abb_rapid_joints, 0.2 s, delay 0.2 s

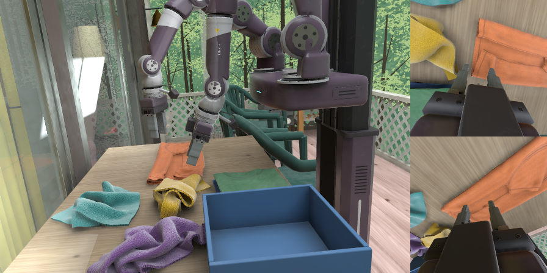R joints -21 52 2 93 -1 34 48, 477 -31 123, -2 -2 -100, -43 -90 2, 45. L joints -13 1 79 94 0 -17 13, 370 117 74, 38 -9 -92, -2 -100 9, 45. Torso joints 765. Base. Camera 357 1016 373, -3 -97 -26, -100 5 -8
T_ROB_R: MoveAbsJ [-21.0,51.5,2.1,93.3,-1.0,34.3,47.7], vmax, fine, tool0;
T_ROB_R: g_MoveTo 44.8;
T_ROB_L: MoveAbsJ [-13.2,0.5,78.6,94.3,-0.1,-16.7,13.2], vmax, fine, tool0;
T_ROB_L: g_MoveTo 45.3;
Set_torso [765.4];
Set_base [0.0,0.0,0.0];

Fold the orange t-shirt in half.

T_ROB_R: MoveAbsJ [-27.3,59.1,-0.1,82.5,-1.8,39.8,43.7], vmax, fine, tool0;
T_ROB_L: MoveAbsJ [-13.2,0.6,78.6,94.3,-0.2,-16.6,13.2], vmax, fine, tool0;
Set_base [-0.1,0.0,0.0];
